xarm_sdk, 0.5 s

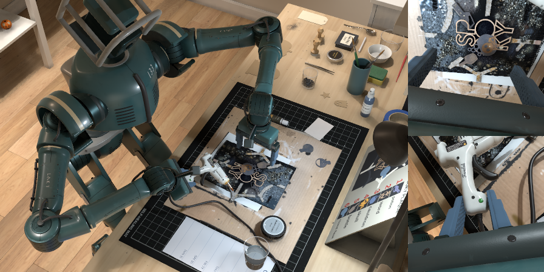R 346 -38 93, -9 69 -72, 87 -30 -39, 32. L 454 154 119, 0 2 -100, -100 -6 0, 109. Base. Camera 999 -739 1345, -43 51 -74, 77 64 0
right.set_servo_cartesian([346.3, -38.3, 92.9, -151.5, -34.8, 53.7])
right.set_gripper_position(247)
left.set_servo_cartesian([453.8, 154.2, 119.3, -180.0, 1.1, -86.6])
left.set_gripper_position(839)
base.move(0.0, 0.0, 0.0)

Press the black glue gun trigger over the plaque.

right.set_servo_cartesian([344.2, 0.4, 91.1, -151.3, -35.2, 51.7])
right.set_gripper_position(0)
left.set_servo_cartesian([434.8, 86.1, 118.7, -179.5, 0.7, -36.0])
left.set_gripper_position(847)
base.move(-0.2, 0.1, 0.0)
